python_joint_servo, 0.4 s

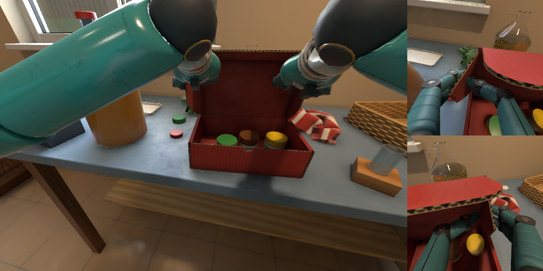R joints 53 29 -43 106 -4 -84 153, 611 -107 183, 87 -8 -48, -9 -100 0, 14, tips 0 -1 141, 12 29 146, -12 31 146. L joints 50 26 -40 108 -8 -87 152, 600 112 186, 87 13 -47, 15 -99 2, 0, tips 0 -7 137, 12 -18 144, -12 -27 145. Torso joints 473. Base. Head 12 32. Camera 195 18 286, 83 17 -53, 21 -98 0
right.servo_j([0.920, 0.510, -0.745, 1.849, -0.063, -1.460, 2.671])
right.gripper.move(0.014)
right.move_thumb(0.000, -0.001, 0.141)
right.move_index(0.012, 0.029, 0.146)
right.move_middle(-0.012, 0.031, 0.146)
left.servo_j([0.874, 0.453, -0.696, 1.880, -0.143, -1.524, 2.658])
left.gripper.move(0.000)
left.move_thumb(0.000, -0.007, 0.137)
left.move_index(0.012, -0.018, 0.144)
left.move_middle(-0.012, -0.027, 0.145)
torso.move(0.473)
base.move(0.000, 0.000, 0.000)
head.move(0.207, 0.556)

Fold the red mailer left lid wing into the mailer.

right.servo_j([0.922, 0.509, -0.746, 1.846, -0.058, -1.460, 2.668])
right.gripper.move(0.000)
right.move_thumb(0.000, 0.016, 0.133)
right.move_index(0.012, 0.008, 0.141)
right.move_middle(-0.012, 0.011, 0.141)
left.servo_j([0.878, 0.452, -0.696, 1.875, -0.138, -1.521, 2.654])
left.move_thumb(0.000, -0.020, 0.131)
left.move_index(0.012, 0.000, 0.139)
left.move_middle(-0.012, -0.012, 0.142)
